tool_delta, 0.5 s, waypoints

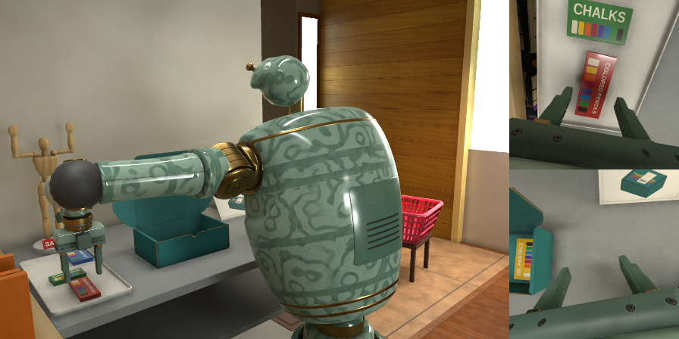R -19 329 1418, -34 91 26, 60 0 80, 75. L -438 437 983, -1 100 2, 80 -1 60, 65. Base. Camera 1209, 0 18 98, 100 2 0

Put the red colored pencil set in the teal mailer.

R500500500 L501499532500500500500 B500500500
